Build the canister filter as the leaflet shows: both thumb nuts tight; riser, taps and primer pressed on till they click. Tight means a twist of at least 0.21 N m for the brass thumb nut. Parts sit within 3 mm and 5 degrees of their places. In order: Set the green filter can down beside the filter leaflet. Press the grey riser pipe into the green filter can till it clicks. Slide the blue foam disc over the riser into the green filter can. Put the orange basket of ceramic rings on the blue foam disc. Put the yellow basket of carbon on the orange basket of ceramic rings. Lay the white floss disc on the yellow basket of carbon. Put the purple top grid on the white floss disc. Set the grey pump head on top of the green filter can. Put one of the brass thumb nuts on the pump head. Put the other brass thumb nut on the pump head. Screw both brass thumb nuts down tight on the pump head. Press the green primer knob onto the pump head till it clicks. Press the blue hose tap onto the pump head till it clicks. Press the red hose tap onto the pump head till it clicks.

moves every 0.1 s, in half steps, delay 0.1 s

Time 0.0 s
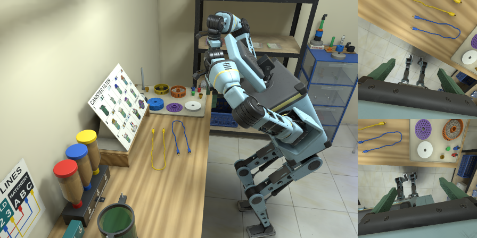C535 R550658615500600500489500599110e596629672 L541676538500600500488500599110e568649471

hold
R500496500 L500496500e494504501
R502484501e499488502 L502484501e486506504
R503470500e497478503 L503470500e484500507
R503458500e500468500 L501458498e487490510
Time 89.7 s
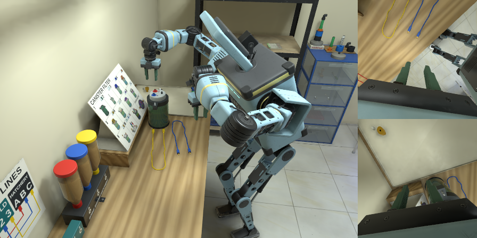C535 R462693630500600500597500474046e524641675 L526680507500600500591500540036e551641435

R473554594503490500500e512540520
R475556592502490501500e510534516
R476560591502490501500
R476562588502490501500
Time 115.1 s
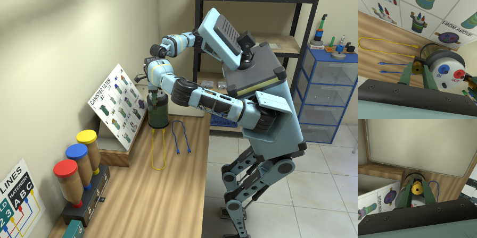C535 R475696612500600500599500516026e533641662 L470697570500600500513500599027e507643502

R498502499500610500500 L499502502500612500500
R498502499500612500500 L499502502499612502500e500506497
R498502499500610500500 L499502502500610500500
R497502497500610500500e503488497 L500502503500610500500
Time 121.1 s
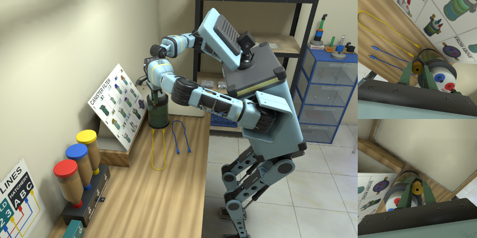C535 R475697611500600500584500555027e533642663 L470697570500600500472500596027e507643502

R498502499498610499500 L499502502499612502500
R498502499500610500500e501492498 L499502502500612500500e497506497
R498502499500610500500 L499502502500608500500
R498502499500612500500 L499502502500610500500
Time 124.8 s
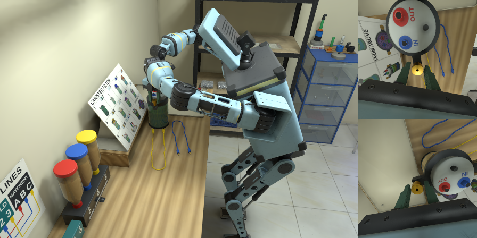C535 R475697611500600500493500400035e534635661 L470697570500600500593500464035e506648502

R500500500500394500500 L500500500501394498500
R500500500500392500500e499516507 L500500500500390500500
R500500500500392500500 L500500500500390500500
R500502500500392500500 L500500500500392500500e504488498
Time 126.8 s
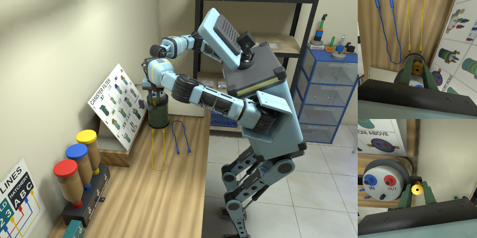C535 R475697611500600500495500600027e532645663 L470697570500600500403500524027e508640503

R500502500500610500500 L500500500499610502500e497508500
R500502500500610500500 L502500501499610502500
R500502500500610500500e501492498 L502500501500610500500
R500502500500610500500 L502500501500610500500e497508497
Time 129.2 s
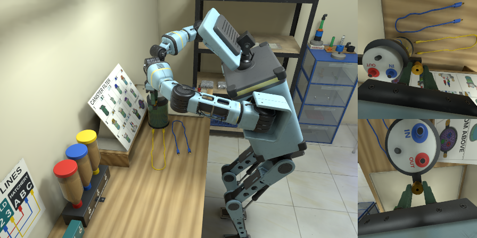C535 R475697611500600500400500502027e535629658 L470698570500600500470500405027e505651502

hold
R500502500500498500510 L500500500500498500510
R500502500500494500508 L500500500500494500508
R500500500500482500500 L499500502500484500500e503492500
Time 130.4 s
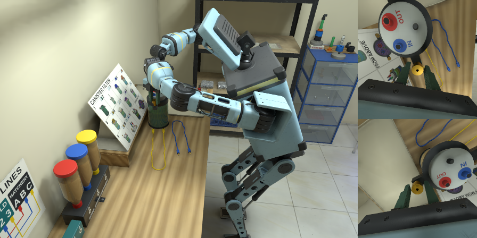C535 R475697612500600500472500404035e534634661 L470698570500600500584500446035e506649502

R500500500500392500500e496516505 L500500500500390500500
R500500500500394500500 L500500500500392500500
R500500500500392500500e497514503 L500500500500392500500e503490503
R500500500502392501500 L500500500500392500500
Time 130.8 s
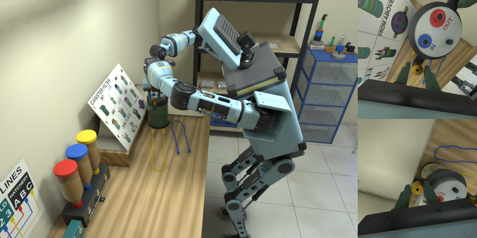C535 R475697611500600500551500414035e533637662 L470698570500600500597500525035e506647502

R500500500500392500500e496514502 L500498500500394500500
R500500500500392500500 L500500500501392498500
R500502500500394500500e499514504 L500500500501394498500e504490498
R500500500500392500500 L500500500500392500500
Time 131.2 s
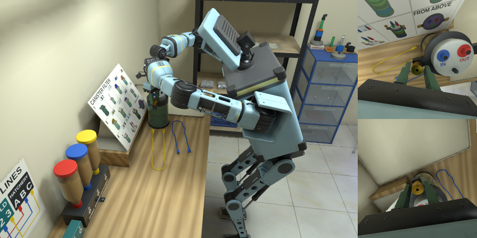C535 R475697611500600500598500479035e533640662 L470698570500600500548500588035e506646502

R500500500500394500500e496514502 L500500500500392500500
R500500500500392500500 L500500500500392500500
R500500500500390500500 L500500500500392500500
R500502500500392500500e499512502 L500502500500392500500e503488500
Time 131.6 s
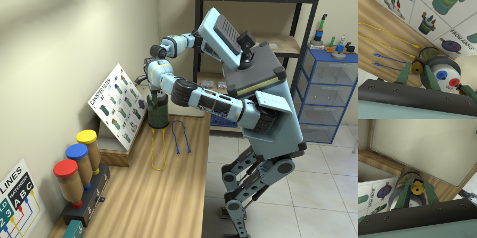C535 R475697611500600500582500557035e532642663 L470698570500600500469500595035e507644502

R500500500500392500500 L500500500502392501500
R500500500500392500500e497510500 L500498500502392501500
R498498499500394500500 L500498500501392498500e504488501
R500500500500400500479e496510499 L500500500501400498479
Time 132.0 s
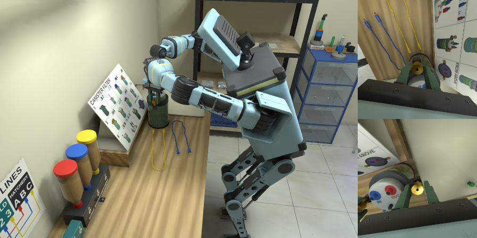C535 R475697611500600500514500599035e532644663 L470698570500600500409500542035e507642502

R500500500500432500500 L499498502500432500500
L500504500500476500500
R500502500500534500500 L500500500500534500500
R502502501500580500500e500496500 L500500500500580500500e498504499
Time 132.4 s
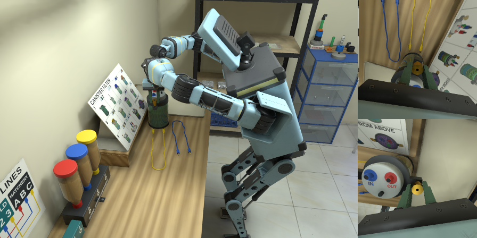C535 R474697611500600500478500598027e532646663 L470698570500600500400500507026e508640502

R500502500500600500500 L500500500500598500500
R500502500500604500500e500492497 L500500500499602502500
R501502498498604499500 L500500500499602502500
R501502498498604499500e501492498 L499500502500602500500
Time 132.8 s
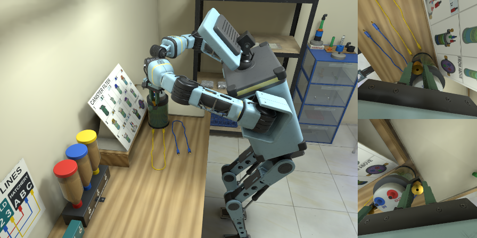C535 R474697612500600500551500586027e532644663 L470698570500600500431500572026e507642502

R501502498500602500500 L499502502500602500500e498506499
R501502498498602499500 L499502502500602500500
R500502497498604499500e503492500 L499502502500602500500
R500502497500604500500 L499502502500602500500
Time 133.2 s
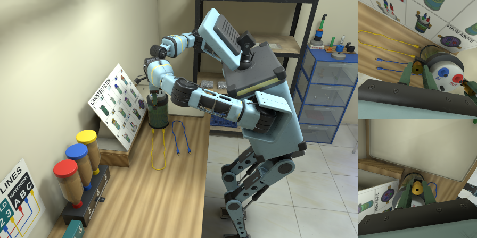C535 R475697612500600500597500525027e533642663 L470698570500600500501500600026e507644502

R500502497500602500500e500494497 L499502502499602502500
R500502497498602499500 L499502502499602502500e500504500
R498502499498602499500 L499502502500602500500
R498502499500604500500 L499502502500602500500
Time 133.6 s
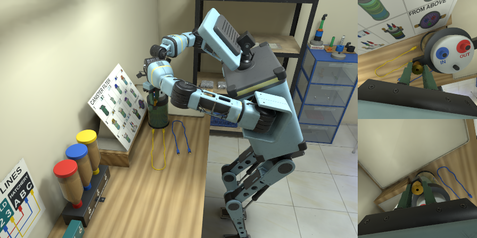C535 R475697612500600500586500450027e533640662 L470698570500600500571500571026e506646502

R497502497500604500500e501488496 L499502502500602500500e500504500
R497502497500602500500 L500502503502602501500
R497502497500604500500 L500502503502604501500
R497502497500604500500e503490497 L500502503500604500500e501504498
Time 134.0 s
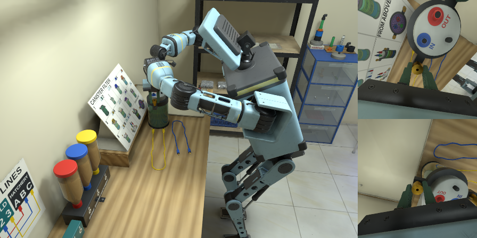C535 R475697611500600500525500403027e533637661 L470698570500600500600500500026e506647502

R497502500499604502500 L500502503499602502500
R497502500500604500500 L500502503500602503500
R497502500500602500500e501486493 L502502501502600501500
R497502500500604500500 L502502501500602500500
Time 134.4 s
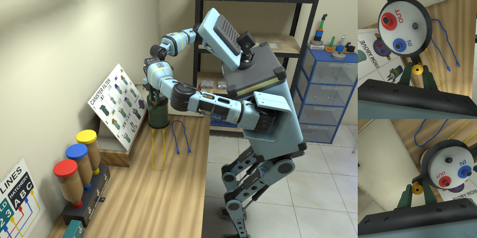C535 R475697611500600500449500414027e534634660 L470698570500600500572500430026e506649502

R497504500500604500500e502488494 L502502501500604500500e500502500
R497504500500598500500 L502502501500598500500
R497504500500564500500 L502502501500564500500
R499502502500526500500 L502502501500526500500
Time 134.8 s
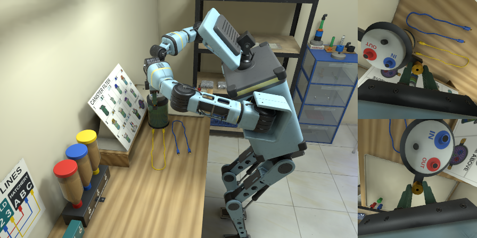C535 R475697611500600500405500469027e534631659 L470698570500600500509500400026e506650502

R499502502500510500500 L502502501500508500500
hold
hold
R499502502500534500500e500500500 L502502501500534500500
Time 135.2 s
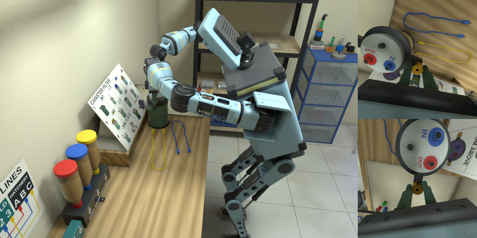C535 R475697611500600500403500475027e535630658 L470698570500600500503500400026e505650502

R499502502500560500500 L502502501500562500500
R499504502500546500500 L502502501500548500500
R500502500500522500500 L500502500500522500500
R500502500500508500500 L500502500500510500500
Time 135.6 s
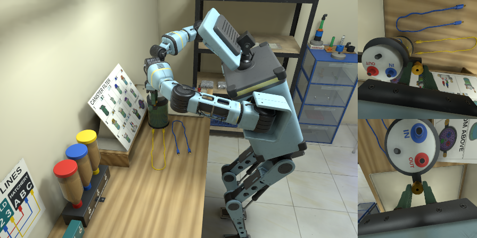C535 R475697611500600500400500504027e535629658 L470698570500600500474500403027e505651502

hold
R499502502500502500500
hold
R499502502500502500510 L499502502501504498510
R499502502500502500509
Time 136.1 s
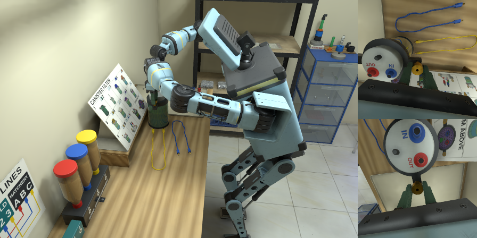C535 R475697611500600500400500506028e535628658 L470698570500600500472500404027e505651502

R498502499500500500500 L500500500500502500500
hold
R500496500 L500496500
R500476500 L500476500e504482501
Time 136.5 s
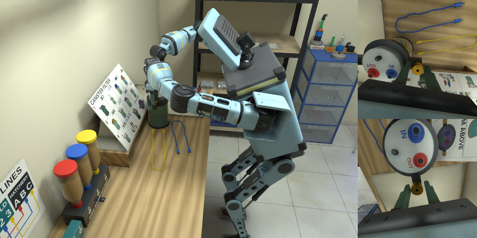C535 R475697611500600500400500507036e535629658 L470698570500600500471500404036e505651502

R500456500 L500454500e507470503
R500452500 L500448500e509472505
R500460500 L500458500e508478506
R500478500 L500476500
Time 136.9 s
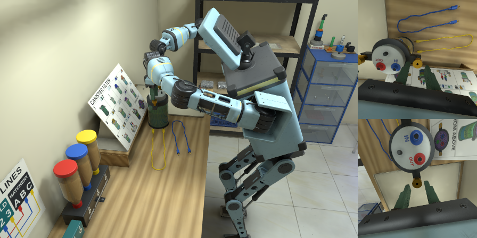C535 R475689611500600500400500507036e536626657 L470689570500600500471500404036e506646503

R500492500
hold
hold
B500500502
B500504511
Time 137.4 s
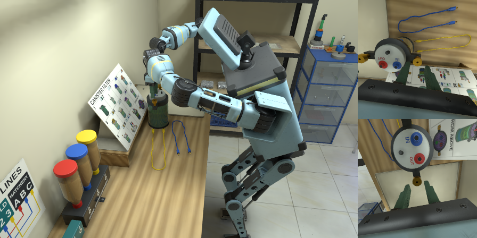C535 R475687611500600500400500506036e537624657 L470687570500600500471500404036e507644503

B501511527
B501516541
B501517545
B501514535
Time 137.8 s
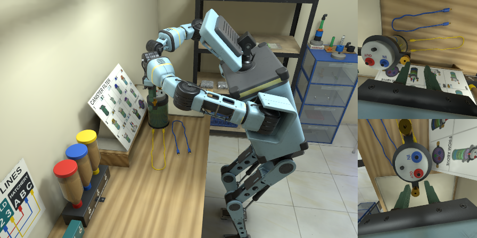C535 R470687598500600500400500499036e528624648 L468687557500600500478500402036e510644492

B501507517
hold
hold
hold
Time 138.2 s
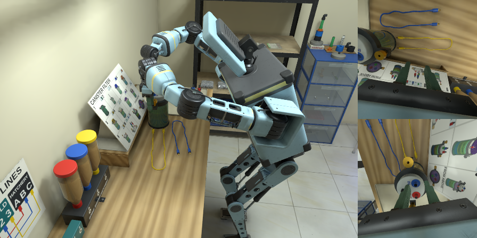C535 R466687584500600500400500492036e521624638 L467687543500600500485500401036e513644482

hold
hold
hold
hold
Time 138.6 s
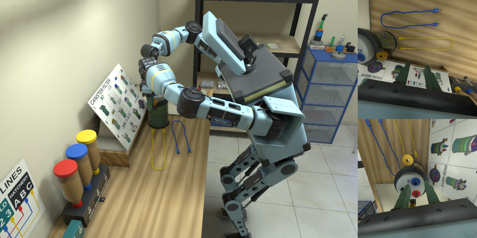C535 R466687585500600500400500493036e521624639 L467687543500600500485500401036e513644483

hold
hold
R517490521500490500510 L502496476500488500540
R532482546500478500500 L504490450500474500540
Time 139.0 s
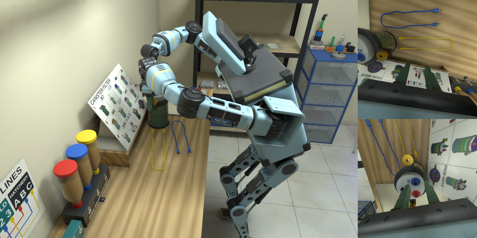C535 R466687586500600500400500492037e521624639 L468687543500600500486500401038e513644482

R549480567500462500500 L509484425500452500540
R560486582500450500500 L510484411501434498540e506488410
R564498587500440500500e565536588 L509482402501422498536e514484406
R564510590500432500500e566550584 L509482402500418500500
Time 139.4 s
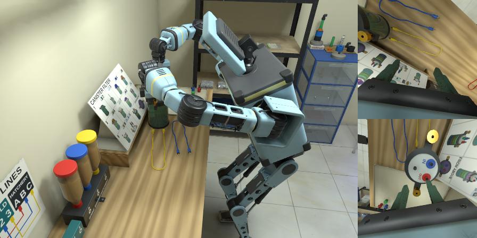C535 R478683601500600500408500461046e531626653 L469684526500600500526500403095e513643467

R564522590501426498500e570556576 L511482403498422499500
R562530586501424498500e571560568 L509482409500432497500
R560538582501420498500e571572562 L506486428501454498500
R559544580500416500500 L505492453500474500500
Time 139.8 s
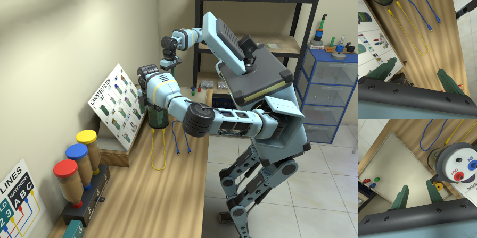C535 R491688620500600500443500418046e547638670 L471680505500600500573500431110e518640448

R556552581500414500500 L503496477498488499500
R556558578503414500500
R555560575503414500500
R554562574501416498500
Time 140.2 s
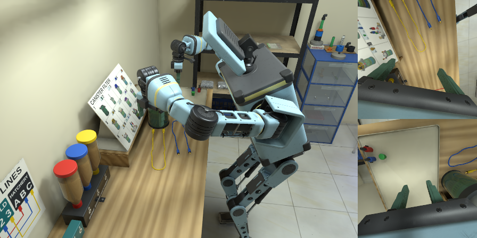C535 R504700638500600500505500400046e564656680 L471679501500600500578500437110e520640443

R552562573500420500500
R551566571500422500500
R550568568501426498500
R552568570503432500500e582560484
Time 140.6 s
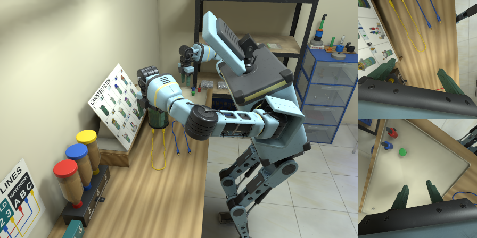C535 R514712652500600499555500416046e583676682 L471679501500600500578500437110e520640443

R550568568503440500500
R547566566501448498500
R536550552500462500500
R525534536500476500500
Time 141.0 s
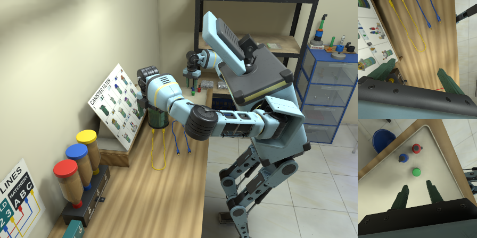C535 R526729668500600500588499452046e600688678 L471679501500600500578500437110e520640443

R513520518502488501500
hold
R500500500
hold
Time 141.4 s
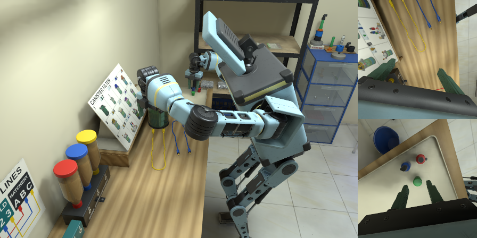C535 R528732671499600500592501460046e605690676 L471679501500600500578500437110e520640443

hold
R500518497
R498536496498500499500
R500542497
R500534500
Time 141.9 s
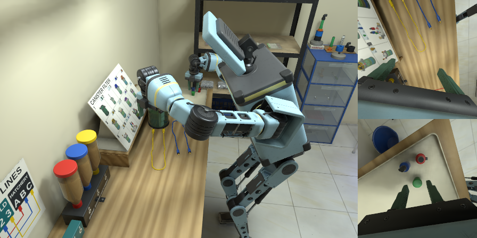C535 R528736671500600500591500460046e605690676 L471679501500600500578500437110e520640443

R500520500
hold
R500500500
R500500500500500500467
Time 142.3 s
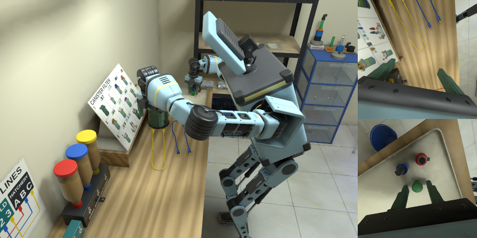C535 R528741671500600499591500460046e605691675 L471679501500600500578500437110e520640443

hold
hold
hold
hold
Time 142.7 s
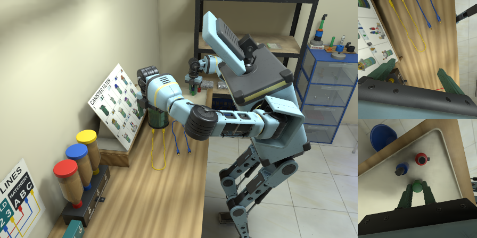C535 R528741671500600499591500460025e605691675 L471679501500600500578500437110e520640443

hold
R498474496
R493448489
R481430472
R472422455
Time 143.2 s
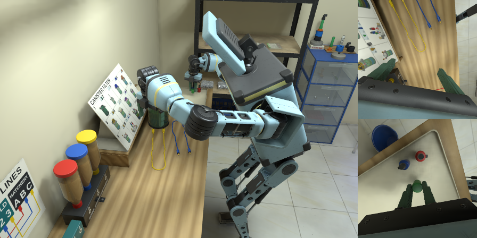C535 R527734669500600500591500459025e604690676 L471679501500600500578500437110e520640443

R465424444
R462428436
R458434431
R457438429
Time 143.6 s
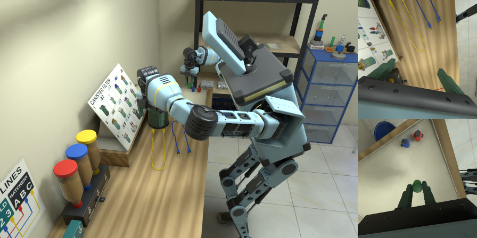C535 R519717656500600500591500460025e592683680 L471679501500600500578500437110e520640443

R455440428
R453442424
R453448424
R454450422
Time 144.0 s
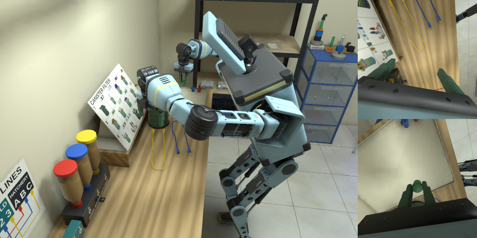C535 R509704640501600501591500460025e574667682 L471679501500600500578500437110e520640443

R453452421
R452454423e422424466
R451458420
R449462416
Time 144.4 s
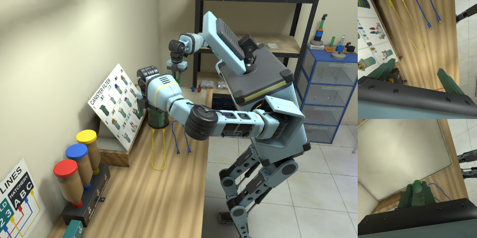C535 R499694623501600500591500459025e557648677 L471679501500600500578500437110e520640443

R448464417
R448468417
R451474417
R453480421e440466434
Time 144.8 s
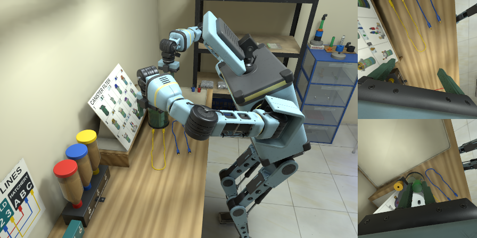C535 R488686604501600500591499459025e540633664 L471679501500600500578500437110e520640443

R462488436e453482447
R474496456
R486498479
hold
